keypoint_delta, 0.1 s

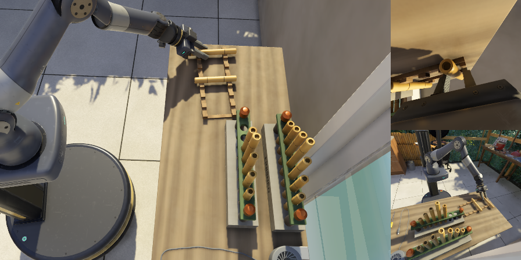R 59 882 770, 76 64 6, -8 0 100, 31. Base. Camera 903, 3 89 45, 100 -3 0

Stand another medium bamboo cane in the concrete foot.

R500500500498500530503500469 B500500500
